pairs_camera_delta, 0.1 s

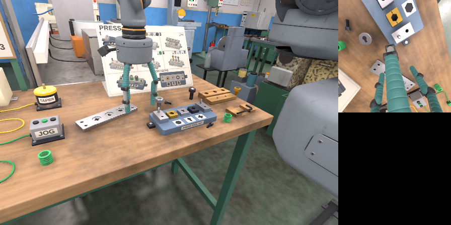R -108 -33 584, -6 87 50, 65 41 -64, 92. Camera 335, 7 -86 -50

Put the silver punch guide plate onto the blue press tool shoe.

position x=-50 y=+9 z=-1 rotation rx=+0.6 ry=-3.8 rz=-1.7
